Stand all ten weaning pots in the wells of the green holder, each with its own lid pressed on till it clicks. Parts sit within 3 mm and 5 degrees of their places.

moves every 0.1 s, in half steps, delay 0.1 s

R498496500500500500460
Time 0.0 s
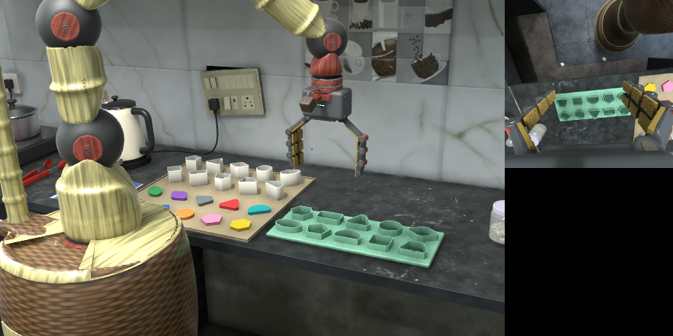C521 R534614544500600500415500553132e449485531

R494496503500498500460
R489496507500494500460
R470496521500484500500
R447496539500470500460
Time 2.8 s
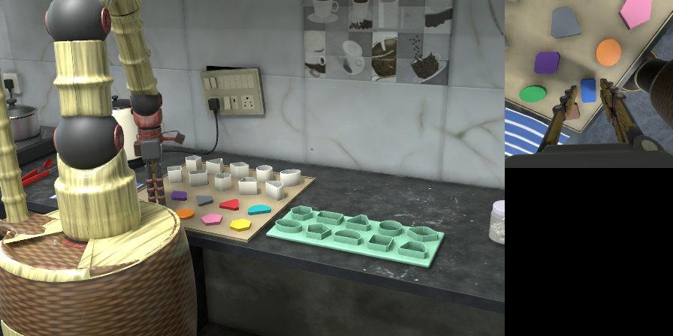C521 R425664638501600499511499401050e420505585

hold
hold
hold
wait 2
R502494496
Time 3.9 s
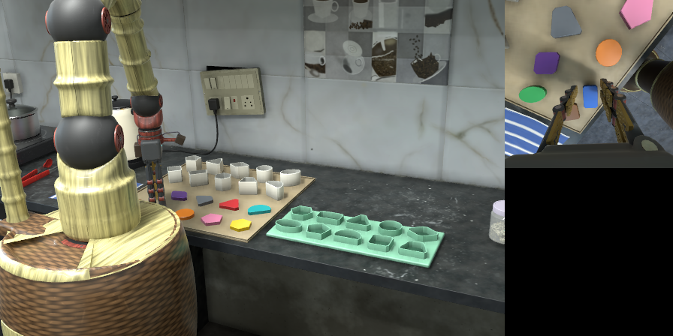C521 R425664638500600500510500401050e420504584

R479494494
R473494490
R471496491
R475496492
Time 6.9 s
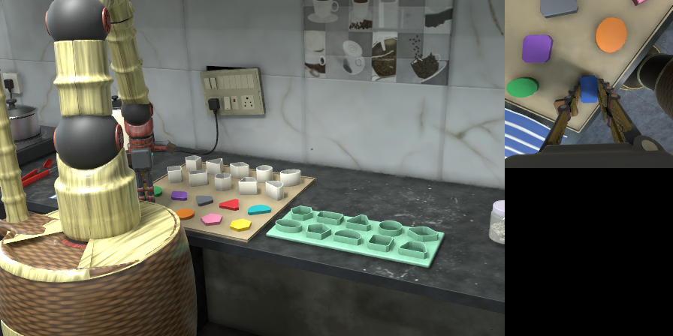C521 R418669637500600500510500400036e417508588

hold
hold
hold
R500484498
R502470500
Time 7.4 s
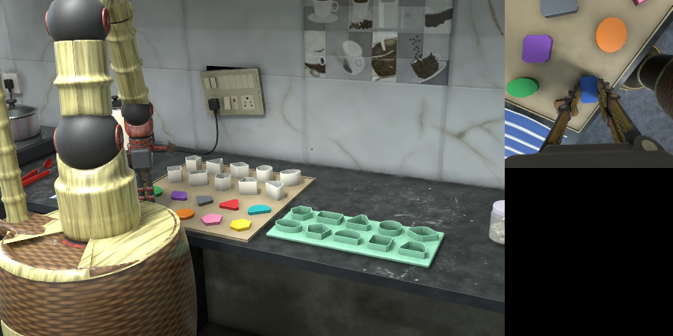C521 R418669637500600500510500400036e417507587

R507446507
R514432517500498500500
R528428546500496500500
R542440571500496500500
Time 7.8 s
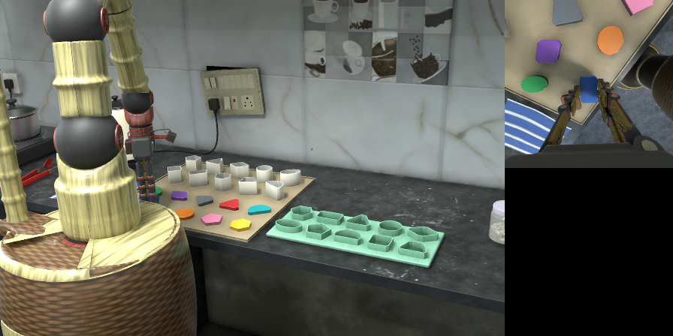C521 R420658640500600500511500401036e418501582

R555458594500494500500
R562476605500494500500
R564488609500494500500
R561496603502494498500
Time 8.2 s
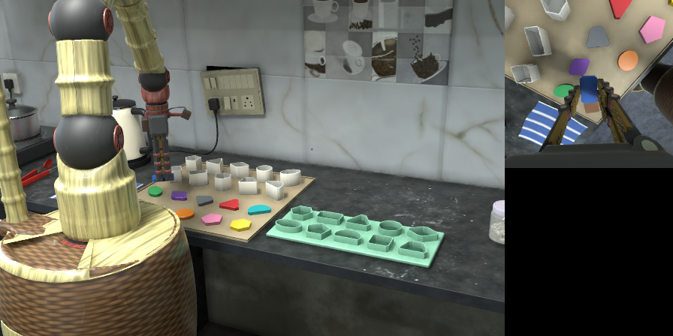C521 R432650661499600499514499401036e424506591

R556504591504494498500
R547510576504494498500
R535512557502494500500
R523512538502496500500
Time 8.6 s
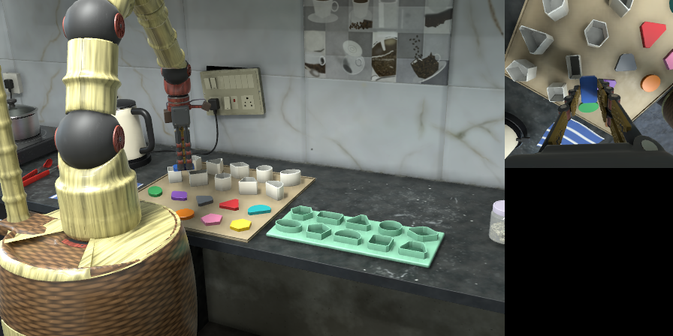C521 R443652680500600499519499402036e429515602

R514508521
R507504507
hold
hold
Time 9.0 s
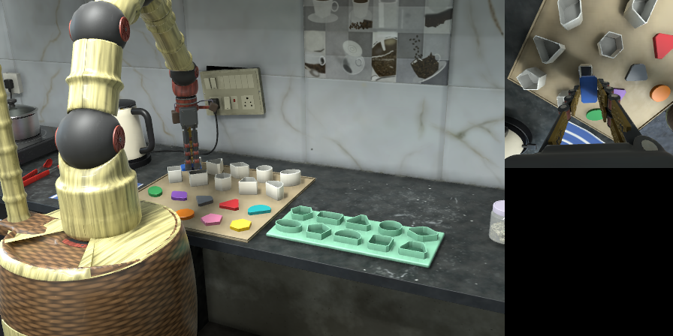C521 R446654684500600500520500402036e431517604

hold
hold
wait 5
R506498499
R512500503
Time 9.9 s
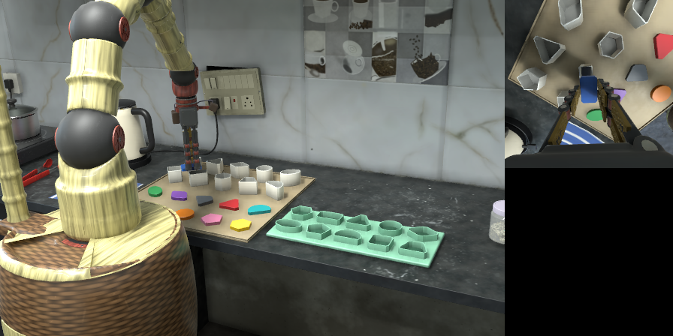C521 R446654684500600500520500402036e431518605

R519504506
R521508508
R517510507
R510508503
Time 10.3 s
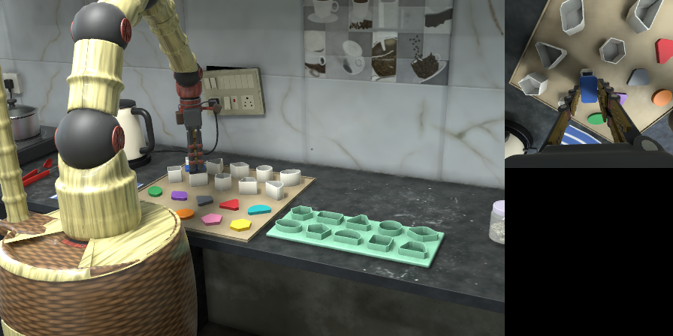C521 R450656686500600500520500402036e433520607

R504508498
R502508496
R502508496
R502508498
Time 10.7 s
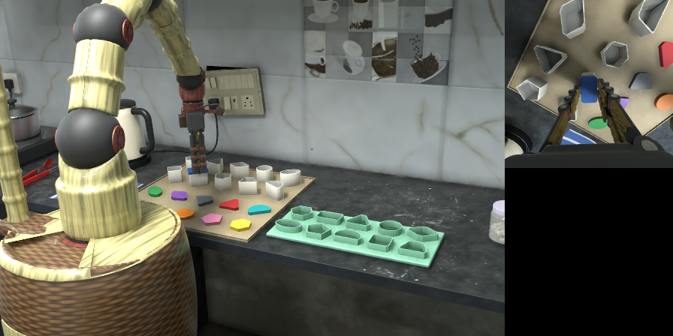C521 R450659686500600500520500402036e433522608

R500506498
R500502498
hold
hold
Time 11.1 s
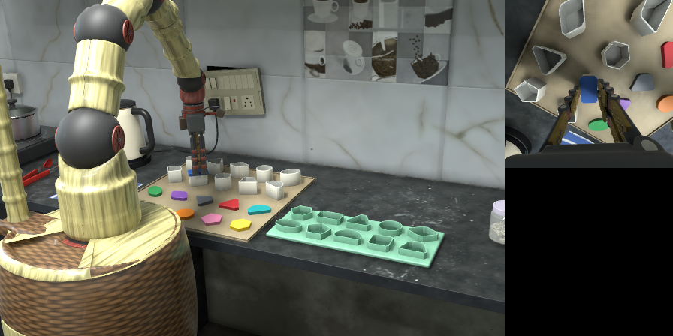C521 R450660686500600500520500402036e433522608

R500506498
R500510496
R500514496
R500516496
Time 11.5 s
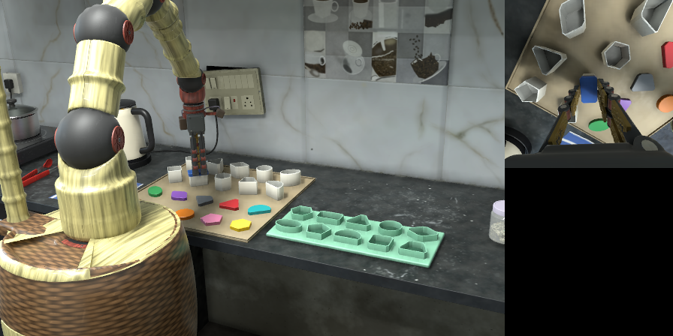C521 R450660687500600500520500402036e433523608

R500516496
R500518496
hold
hold
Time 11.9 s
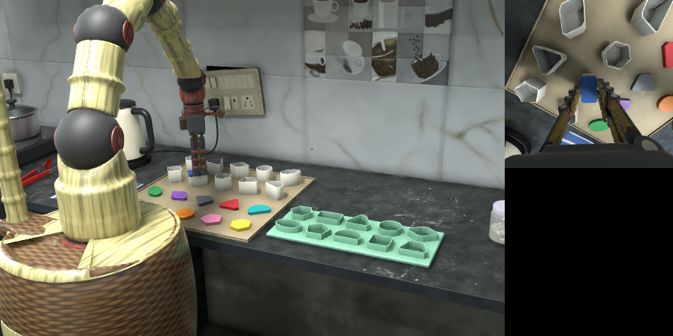C521 R451660687500600500520500402036e434524609

R499494494
R499470494
R503444492
R513426485502502500500
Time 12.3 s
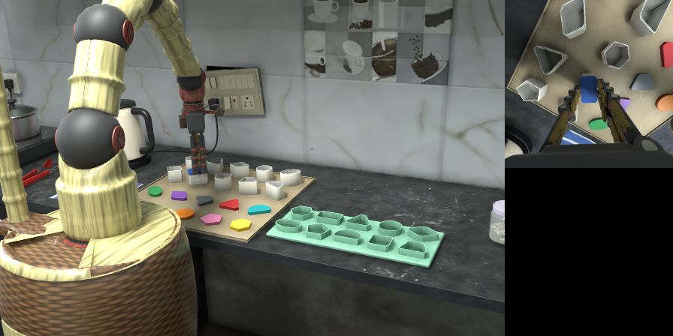C521 R451656687500600500520500402036e433519606

R531432467500508500500
R554450449500512500500
R576470433498516500500
R593484421498520500500
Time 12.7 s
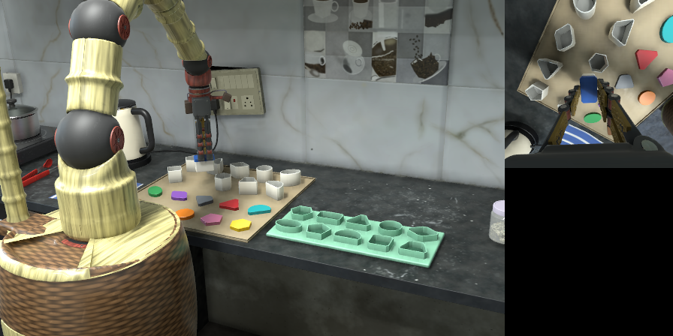C521 R461645677500600501512501401036e437511597

R601494415498520500500
R600496411500520500500
R600496411500520498500
R600496411498520498500
